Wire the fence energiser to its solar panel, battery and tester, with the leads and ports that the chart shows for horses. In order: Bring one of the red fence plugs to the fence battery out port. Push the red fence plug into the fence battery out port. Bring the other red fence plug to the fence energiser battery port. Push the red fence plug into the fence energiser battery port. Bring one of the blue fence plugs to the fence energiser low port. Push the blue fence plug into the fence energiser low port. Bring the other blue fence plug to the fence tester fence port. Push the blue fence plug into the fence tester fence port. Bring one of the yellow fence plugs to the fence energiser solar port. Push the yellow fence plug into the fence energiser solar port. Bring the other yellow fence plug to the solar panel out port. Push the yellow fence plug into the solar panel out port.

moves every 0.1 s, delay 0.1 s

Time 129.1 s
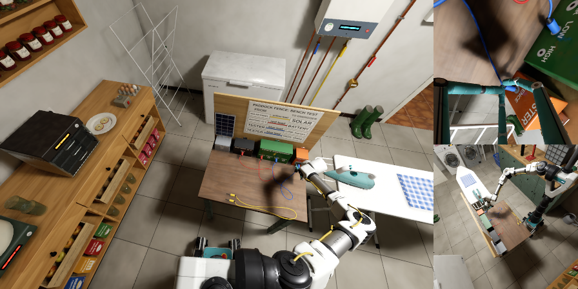C556 R652790396510590542521457588010t500487667i508493697m494492697e636688282

R501496515
hold
R499496505
R498497501
R497499495
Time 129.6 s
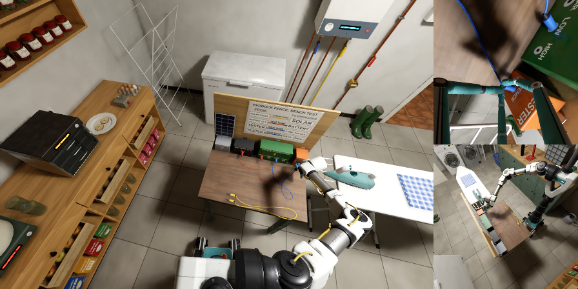C556 R652790398510590542521457588011t500487667i508492697m494491697e635688283

R496500489
R495501487
R496501487
R497500490500500500500i490502497m509503497
Ri485500493m515501493
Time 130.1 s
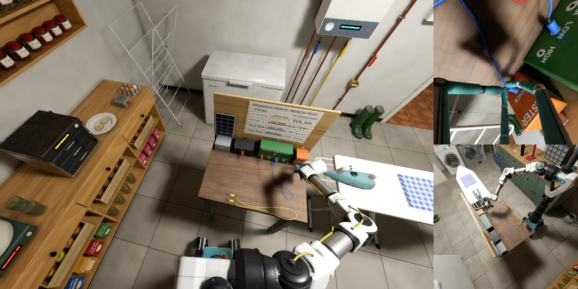C556 R651791394510590543521456587006t500487667i507502699m493502699e636687279

Ri479497491m519499492
Ri475493489m524495489
Ri475492489m526493489
Ri475491489m525492489
Ri495501495m504503495
Ri504507497m493509497
Ri508509497m493509497
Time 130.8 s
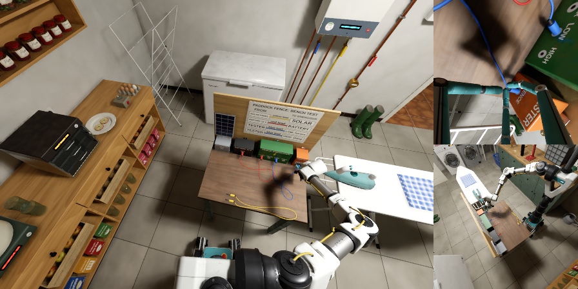C556 R651791393510590543521456587010t500487667i508507698m492507697e636687277

R499497498i512508499m488509499
Ri510503502m489503502
Ri505498503m495498503
Ri500496503m500496504
Rm503496502
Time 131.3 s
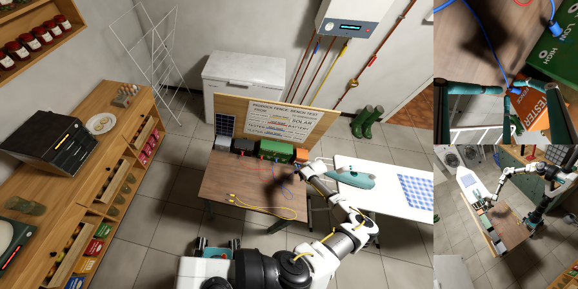C556 R651791393510590543521456587030t500487667i521514698m478515697e637687277

Rm502498501
hold
hold
R498494498
R498489497
R498478496
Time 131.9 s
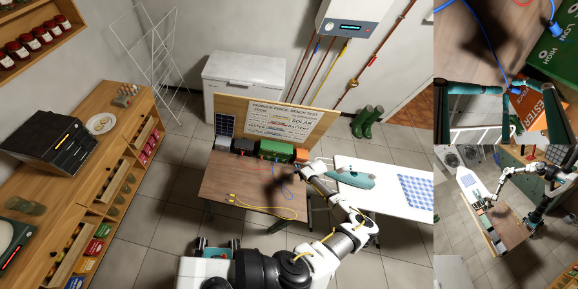C556 R651791393510590543521456587026t500487667i519511699m481511699e637687277

R497469494e508484492
R491460492500497500500
R483457487500494500500
R467464482500488500500
R452476477500483500500
